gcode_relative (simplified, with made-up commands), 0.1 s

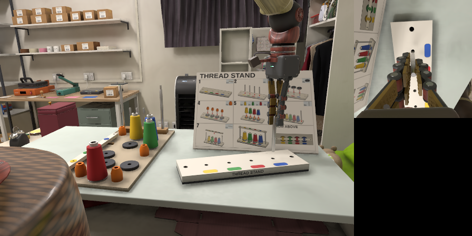R 574 -510 948, 0 0 -100, -95 -31 0, 8. Base. Camera -169 -351 1142, 95 18 -25, 17 -98 -3

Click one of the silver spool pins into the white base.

G91 G1 X-0.1 Y-0.1 Z-2.0 A0.0 B0.0 C0.0 S0.1
